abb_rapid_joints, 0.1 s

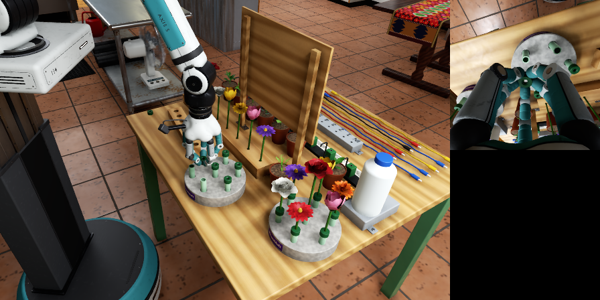R joints 10 46 108 0 26 -66, 549 -85 969, 0 0 -100, 56 83 0, 19, tips 0 -15 146, 16 -5 146, 10 15 147, -11 16 146, -16 -5 146. Torso joints 880. Base. Camera 669 -820 1578, -6 79 -61, 100 8 1
MoveAbsJ [9.9,45.6,107.9,-0.1,26.4,-65.7], vmax, fine, tool0;
g_MoveTo 18.9;
Set_thumb [0.0,-15.0,146.5];
Set_index [15.8,-4.6,146.2];
Set_middle [10.0,15.2,146.9];
Set_ring [-11.0,15.6,146.4];
Set_little [-16.4,-4.8,146.0];
Set_torso [880.1];
Set_base [0.0,0.0,0.0];

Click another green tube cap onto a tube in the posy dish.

MoveAbsJ [9.8,47.1,107.3,-0.1,25.5,-65.6], vmax, fine, tool0;
g_MoveTo 3.2;
Set_thumb [-1.0,6.0,132.5];
Set_index [-6.2,2.3,132.2];
Set_middle [-8.0,-8.8,126.9];
Set_ring [6.0,-7.4,128.4];
Set_little [5.5,4.2,131.0];
